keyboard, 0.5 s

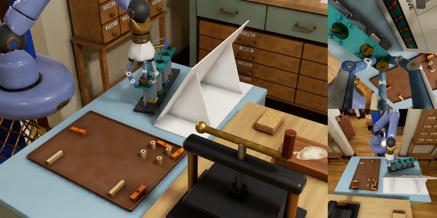R -95 730 1259, 0 100 -1, -11 -1 -99, 35, tips 0 -25 146, 22 12 147, -22 13 147. Base. Camera 1660, -2 56 83, 100 3 0

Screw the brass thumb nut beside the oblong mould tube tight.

> f1 q58 j1
